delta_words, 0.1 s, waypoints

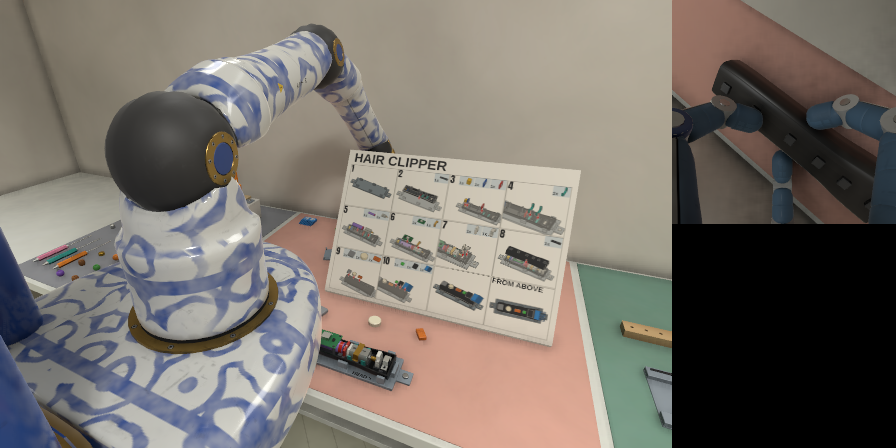R 192 450 815, 40 89 -20, -80 45 39, 40, tips 0 -27 131, 26 13 132, -26 13 132. Base. Camera 467, -1 44 90, 100 2 0

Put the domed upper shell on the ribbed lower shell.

R right 1 up 18 away 1 tipaway 1 close 15t500500500i495499498m505499498 B500500500
